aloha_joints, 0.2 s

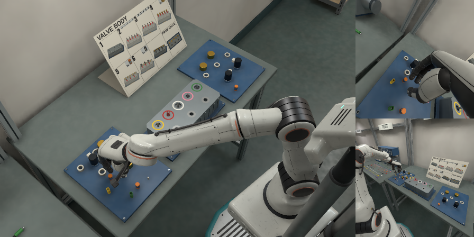R joints -54 12 99 -50 54 48, 484 459 87, 0 -1 -100, 98 19 0, 22, tips 21 45 177, 34 88 178, 9 88 178, -14 57 94, -30 55 85. Torso joints 387. Base. Camera -111 679 1224, 45 -38 -81, -64 -77 0
[-0.949, 0.201, 1.725, -0.865, 0.949, 0.839, 0.16, 0.021, 0.045, 0.177, 0.034, 0.088, 0.178, 0.009, 0.088, 0.178, -0.014, 0.057, 0.094, -0.030, 0.055, 0.085, 0.387, 0.000, 0.000, 0.000]

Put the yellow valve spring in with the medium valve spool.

[-1.004, 0.280, 1.655, -0.890, 0.965, 0.899, 0.16, 0.021, 0.045, 0.177, 0.034, 0.089, 0.178, 0.009, 0.088, 0.178, -0.014, 0.057, 0.093, -0.030, 0.056, 0.084, 0.387, 0.000, 0.000, 0.000]
